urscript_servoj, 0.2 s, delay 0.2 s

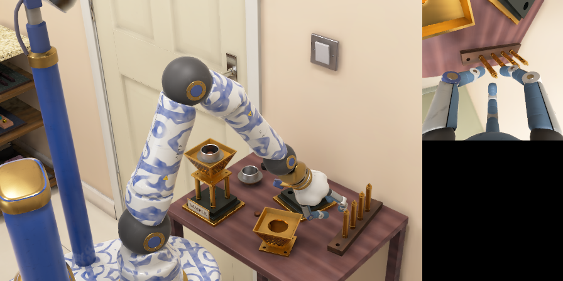R joints -5 15 -1 132 -22 -5 20, 541 35 121, 60 6 -79, 79 9 61, 32, tips 0 -24 146, 21 12 147, -21 12 147. Torso joints 498. Camera -175 -1080 1171, 29 79 -54, 92 -38 -5
servoj([-0.0828, 0.2676, -0.0258, 2.3016, -0.3906, -0.0862, 0.3487])
rq_move(198)
set_thumb([0.000, -0.024, 0.146])
set_index([0.021, 0.012, 0.147])
set_middle([-0.021, 0.012, 0.147])
set_torso([0.498])

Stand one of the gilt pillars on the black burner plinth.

servoj([-0.1732, 0.3119, -0.1730, 2.3260, -0.3943, -0.2419, 0.3652])
rq_move(197)
set_thumb([0.000, -0.024, 0.147])
